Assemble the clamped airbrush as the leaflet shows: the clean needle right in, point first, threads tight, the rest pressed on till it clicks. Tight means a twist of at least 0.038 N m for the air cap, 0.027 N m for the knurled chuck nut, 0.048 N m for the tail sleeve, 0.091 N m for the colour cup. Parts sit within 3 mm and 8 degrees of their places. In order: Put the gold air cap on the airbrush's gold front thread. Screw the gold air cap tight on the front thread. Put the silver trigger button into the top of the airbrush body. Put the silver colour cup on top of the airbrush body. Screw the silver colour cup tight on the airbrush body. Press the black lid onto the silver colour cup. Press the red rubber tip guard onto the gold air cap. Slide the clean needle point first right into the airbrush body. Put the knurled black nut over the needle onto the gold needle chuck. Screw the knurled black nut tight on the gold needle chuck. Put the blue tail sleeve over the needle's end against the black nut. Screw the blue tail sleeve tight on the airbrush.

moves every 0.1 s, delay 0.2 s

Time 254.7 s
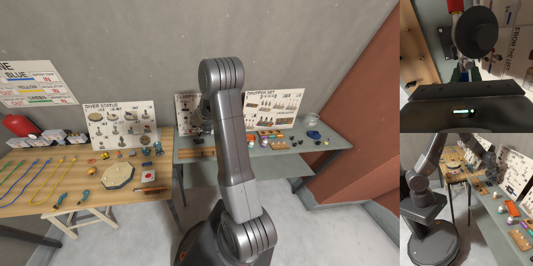C542 R509657422496594534489466593021e515532341 E536542

R500477496
R500476496
R501477494
R501486489
R501498486
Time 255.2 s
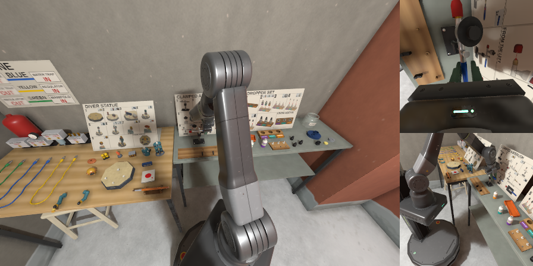C542 R509647418496594534488466593021e517526333 E536542

R501510491
R501518499
R501523501
R501525502
R501525502
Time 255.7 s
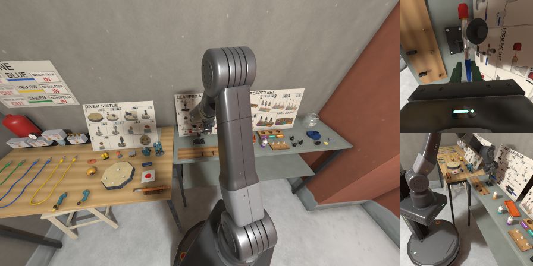C542 R509649417495593536489464592021e516527334 E536542

R501522503
R500512507498500499507
R499501511
R499489508
R501481499
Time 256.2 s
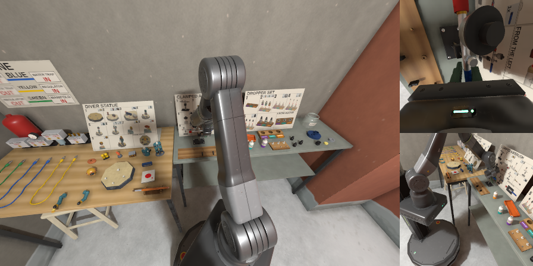C542 R509658421496594534489466593019e514533341 E536542

R501476496
R500474495501500501500
R500475495
R500477495
R500485494
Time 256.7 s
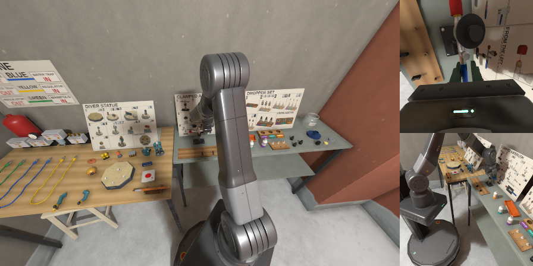C542 R509649419496594534489466593021e516527335 E536542

R500495493501500500479
R501500496500500500500
R501500498
hold
hold
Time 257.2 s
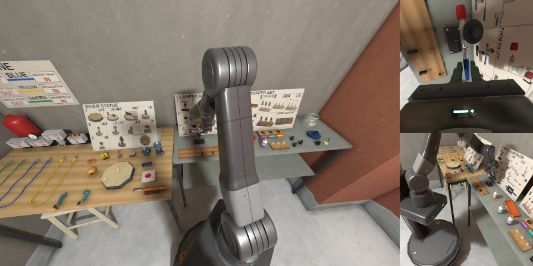C542 R509646417496594534489466593019e517525331 E536542

hold
hold
R501500499497500500500
R501500498493500499500
R501500498487500498500
R500500498482500498500
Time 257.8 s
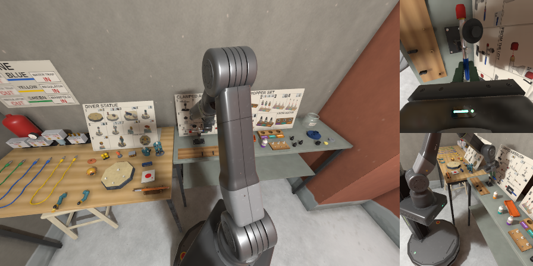C542 R509646416496595531488469594012e517526333 E536542

R500500498480500498500
R500500498481500498500
R500500498485500499500
R500500498490500499500
hold
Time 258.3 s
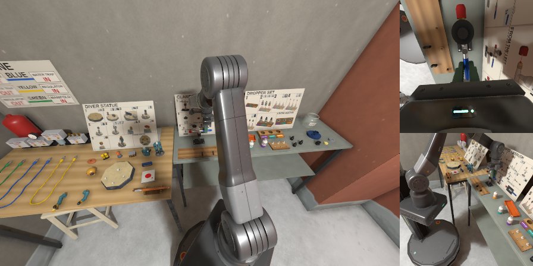C542 R509646416500600498487502599012e516534343 E536542

hold
hold
R500500498500500500514
R500500498500500500507
hold
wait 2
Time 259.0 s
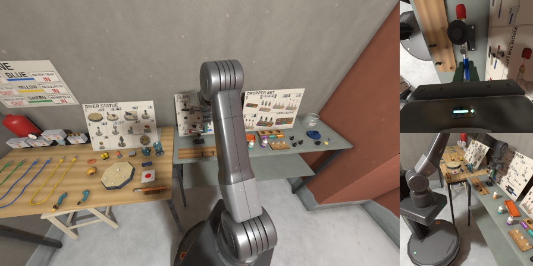C542 R509646416501600492488508599012e515535344 E536542

hold
hold
hold
R501495500
R501490500
R501485499501500501500
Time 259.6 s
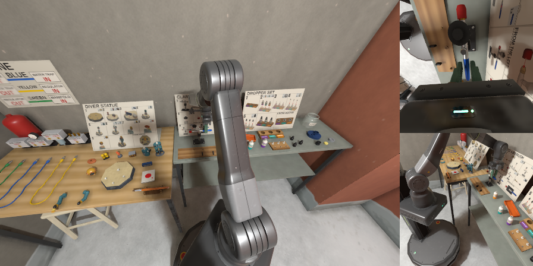C542 R509646416501600492488508599019e515535344 E536542

R502481498502500503540
R504479496505499506540
R506480493508499509540
R508482491510498511540
R510485489511498513540
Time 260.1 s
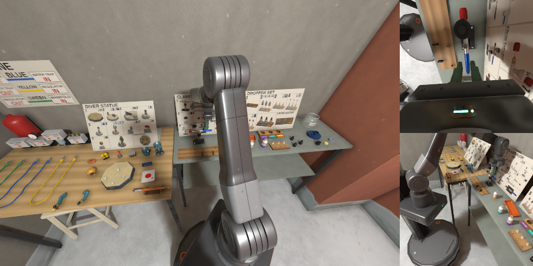C542 R511637415495600497486502599019e520528336 E536542

R510486489512498515540
R510486488512498515540
R510486488512498514521
R510486488512498514500
R509487489511498513500
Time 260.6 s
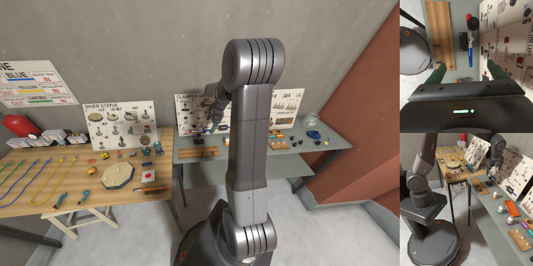C542 R516629410469593517485477596110e531519323 E536542

R508489490509498511500
R506491493506498508500
R504494495504499505500
hold
R501499499500500501500
